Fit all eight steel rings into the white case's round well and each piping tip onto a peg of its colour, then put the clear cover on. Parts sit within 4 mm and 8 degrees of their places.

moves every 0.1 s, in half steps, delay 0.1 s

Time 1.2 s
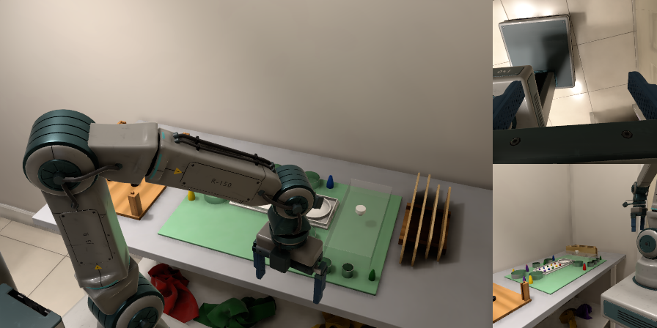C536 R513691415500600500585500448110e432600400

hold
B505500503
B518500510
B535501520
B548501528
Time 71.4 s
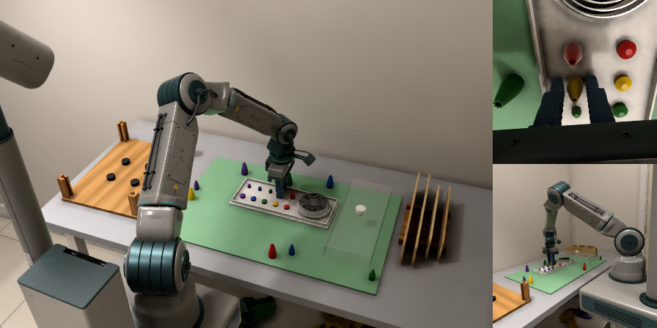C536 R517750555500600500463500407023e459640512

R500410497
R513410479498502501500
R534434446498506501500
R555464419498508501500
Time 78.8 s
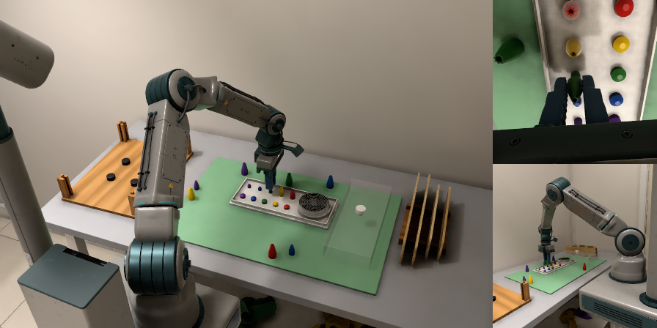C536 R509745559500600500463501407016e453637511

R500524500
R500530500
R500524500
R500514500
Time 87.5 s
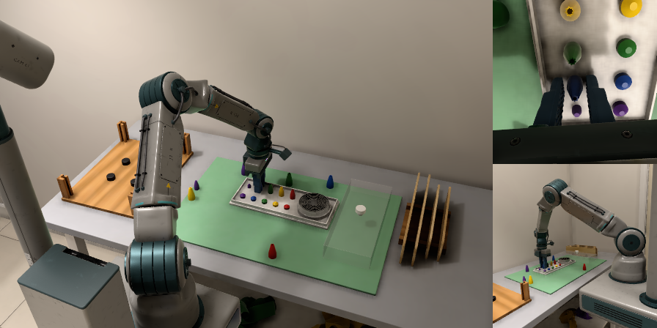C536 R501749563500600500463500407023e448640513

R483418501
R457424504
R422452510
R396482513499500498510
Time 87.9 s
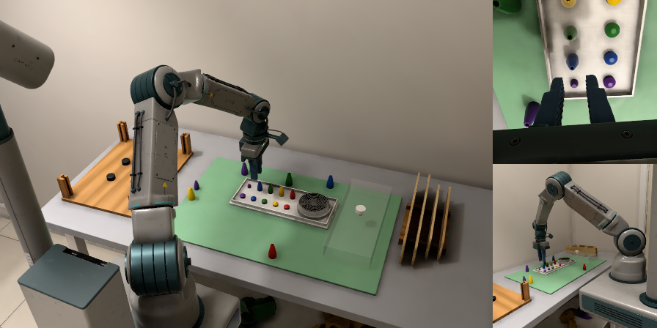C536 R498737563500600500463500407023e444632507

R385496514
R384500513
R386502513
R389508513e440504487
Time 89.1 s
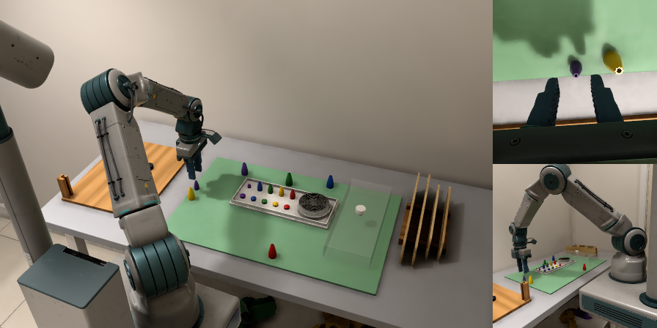C536 R451739569501600500463500407033e420632502

hold
R500516500
R499534498
R499552498
R500556500
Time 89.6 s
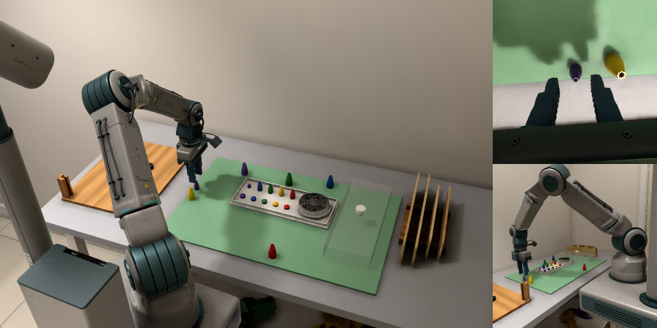C536 R451743569501600500463500407033e420634503

R500546500
R500530500
R500514500
hold
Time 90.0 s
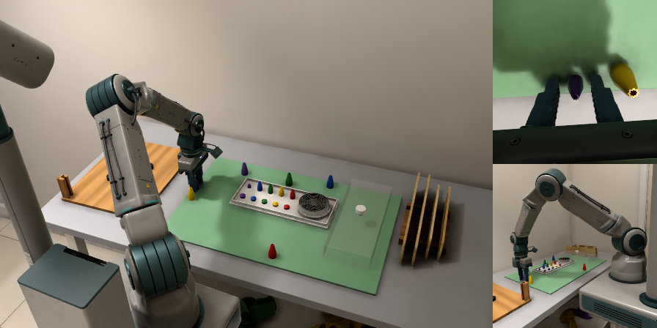C536 R451751569501600500463500407033e420638507

R500500500
R500498500500500500467
hold
R500500500
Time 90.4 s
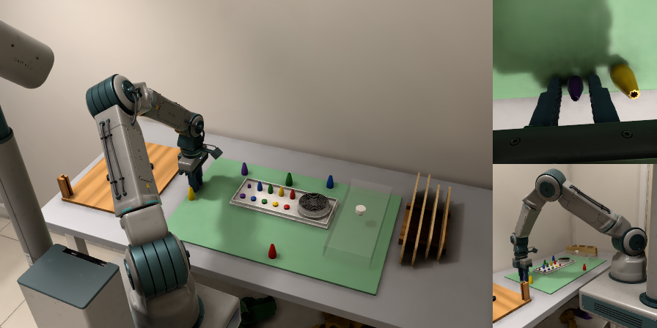C536 R451752569501600500463500407016e420638507

hold
R500498500
R503482500
R510466500
R536454496
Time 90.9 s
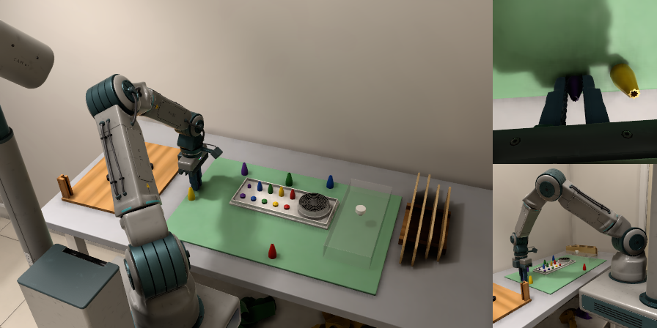C536 R451751569501600500463500407015e420638507

R566454495
R591466495
R603480496
R604494494e554506518
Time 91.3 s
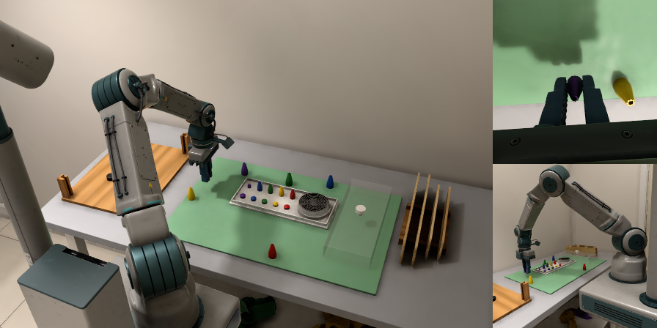C536 R460743568501600500463500407015e426633505

R604500494e553512521
R599506494e553514521
R589510494e552516519
R564514496e540516517
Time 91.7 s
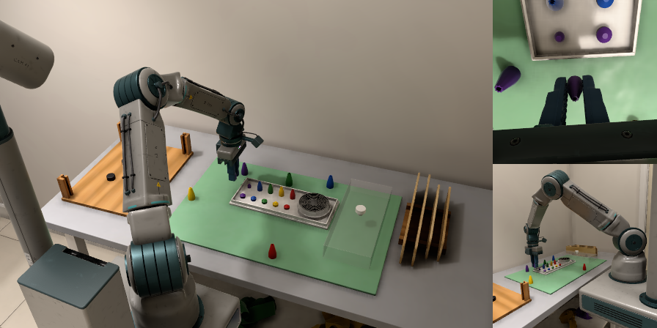C536 R483742567500600500463500407015e437635509

R537516498e523514512
R514510499e511508507
R504504499e503502503
hold
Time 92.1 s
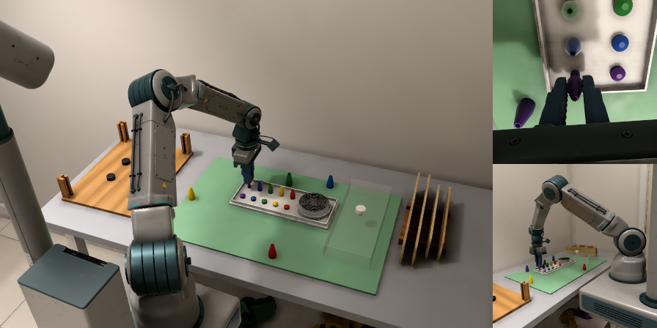C536 R493744566500600500463500407015e443638511

hold
hold
R500512500
R500524500
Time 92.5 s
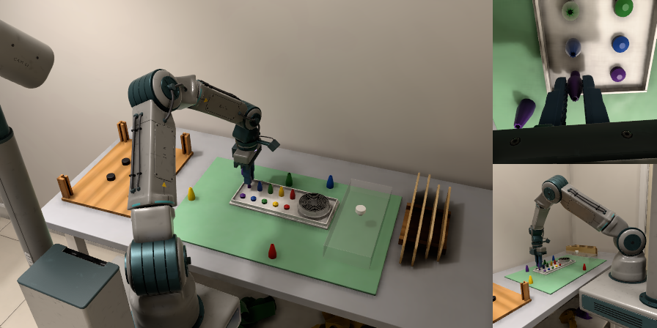C536 R493745566501600500463500407015e443638511

R500528500
R498522501501500502500
R500512500
R500506500
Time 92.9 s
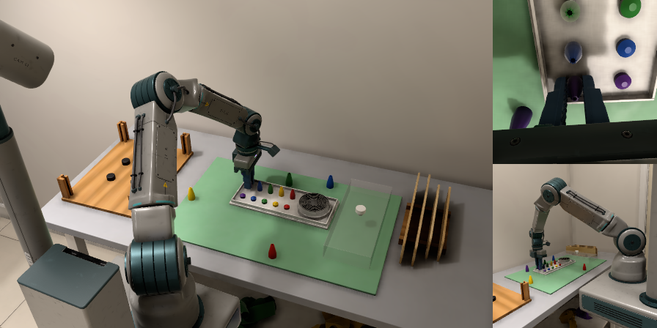C536 R493749566500600500463500407015e444640513

hold
hold
R500502500500500500510
R500502500500500500507
hold
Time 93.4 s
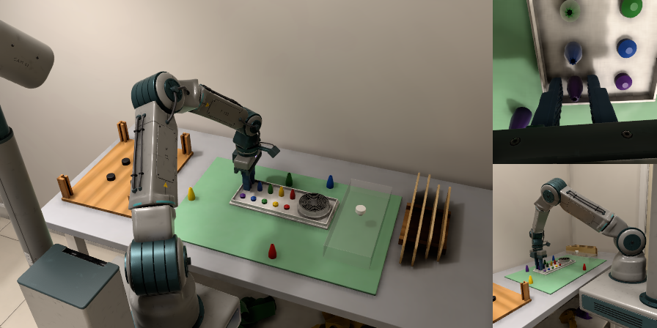C536 R492750566500600500463500407025e444640513

hold
R502488499
R502468499
R502438499
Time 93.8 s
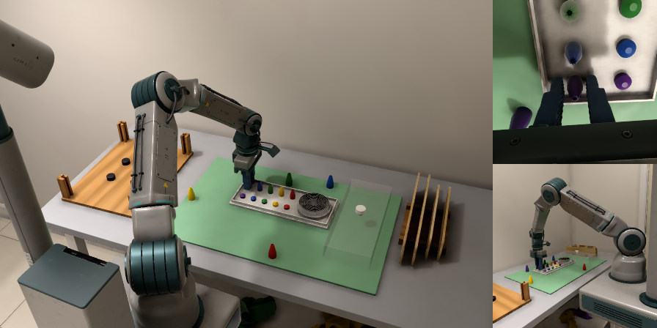C536 R493749566500600500463500407022e444640513

R499414498
R502414477
R513440440
R522470407
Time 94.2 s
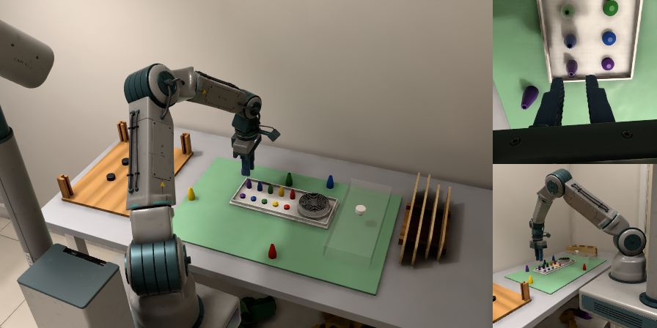C536 R493733563500600501463501407022e442632507

R524486394e502452449
R523494393498500501520
R523498393
R526500393
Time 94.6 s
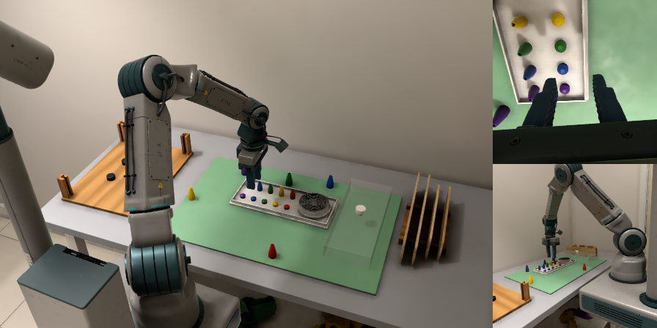C536 R497730543500600501463500407043e443622496

R525500392
R522500394
R523500393
R524502394
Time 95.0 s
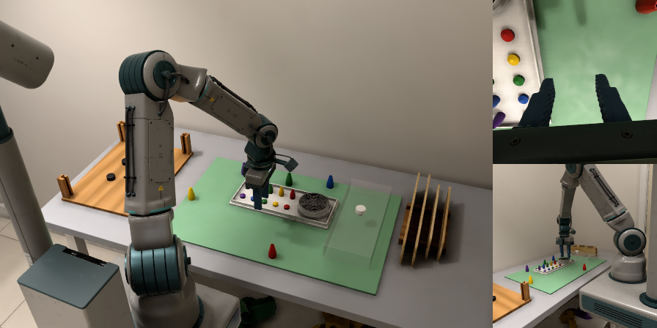C536 R502730521500600501463500407042e447614486

R524504394
R522512401
R518526412
R514536439
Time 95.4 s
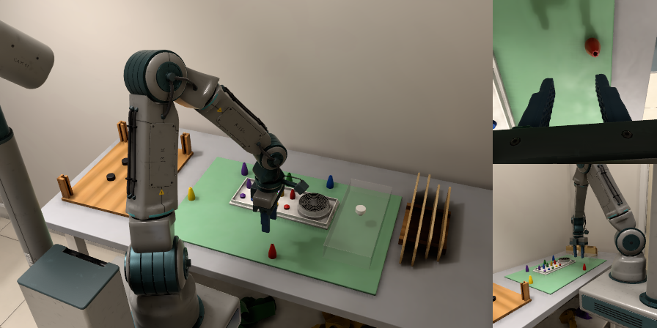C536 R507732500500600501463500407042e452608476

R507538471
R502528493
hold
R500504500
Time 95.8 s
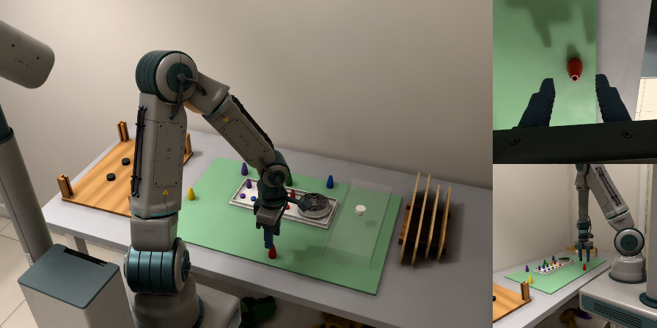C536 R508739494500600500463500407042e457610477

hold
hold
R500516500
R500534500
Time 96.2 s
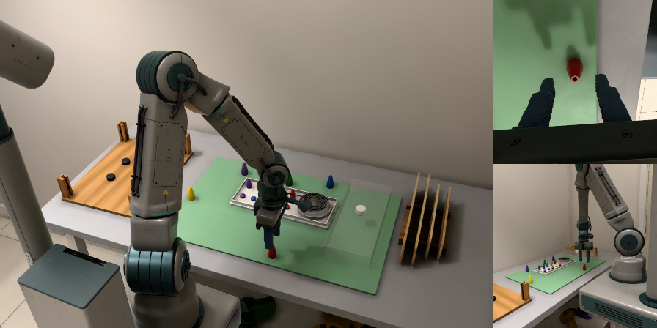C536 R508739494500600500463500407042e457610478

R500552500
R501556502
R500546500
R500530500
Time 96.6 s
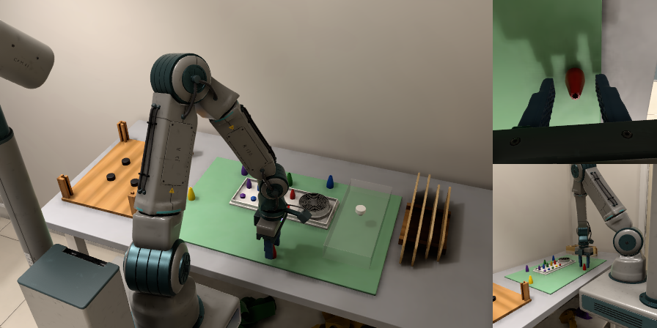C536 R508749494500600500463500407042e463614484

R500514500
hold
hold
R500498500500500500460
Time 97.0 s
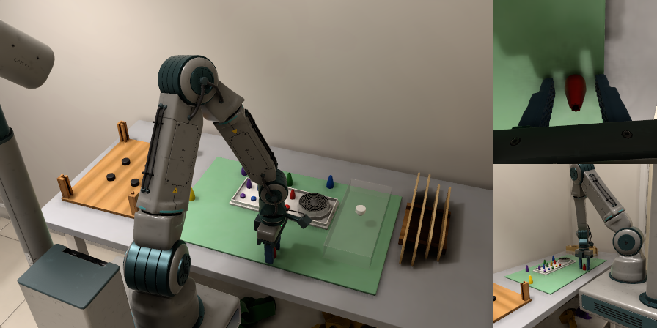C536 R508752494500600500463500407042e466616486

R500500500500500500460
R500500500500500500469
hold
R500496500
R501480504
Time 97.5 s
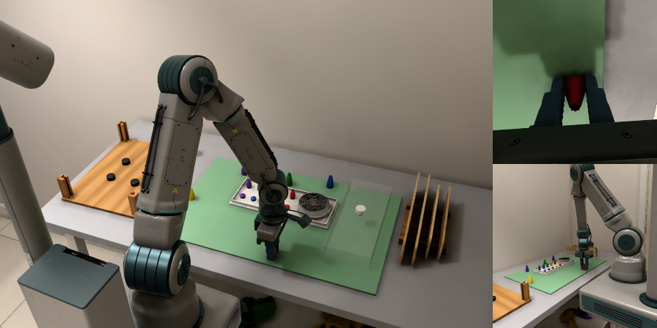C536 R508752494500600500463500407021e466616486

R503462513
R512452542
R520456577e461506519
R526470601e472524541
